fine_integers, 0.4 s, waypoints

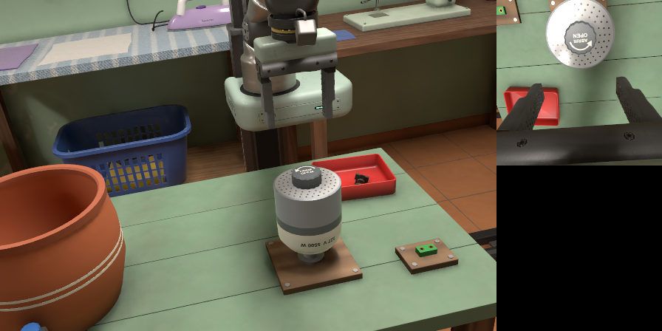R 637 -81 253, 0 0 -100, 1 -100 0, 80. Camera 1325 -263 551, -87 12 -47, 19 98 -10
63747,-8098,25257,31409,107,76,7988

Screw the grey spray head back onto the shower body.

62956,-7946,25657,31404,81,6,7988
